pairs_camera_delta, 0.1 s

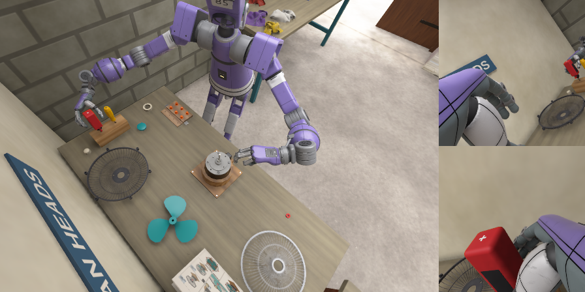R -628 -127 1037, 56 81 16, -71 58 -41, 70, tips 15 5 124, 21 90 125, 4 89 125, -12 90 122. L 89 55 786, -64 40 66, 77 30 56, 46, tips 15 -16 124, 24 -77 126, 6 -77 126, -10 -40 66. Base. Camera 1040, 8 -50 -86

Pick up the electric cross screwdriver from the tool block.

R: position x=+0 y=+0 z=+0 grip=-9 thumb thumb_x=+0 thumb_y=+5 thumb_z=+0 index index_x=+0 index_y=-5 index_z=+0 middle middle_x=+0 middle_y=-5 middle_z=+0 ring ring_x=+0 ring_y=-5 ring_z=+0 | L: position x=+0 y=+0 z=+0 grip=+1 thumb thumb_x=+0 thumb_y=+0 thumb_z=+0 index index_x=+0 index_y=+0 index_z=+0 middle middle_x=+0 middle_y=+0 middle_z=+0 ring ring_x=+0 ring_y=+0 ring_z=-1 | base forward=+0 left=+0 turn_left=+0.0
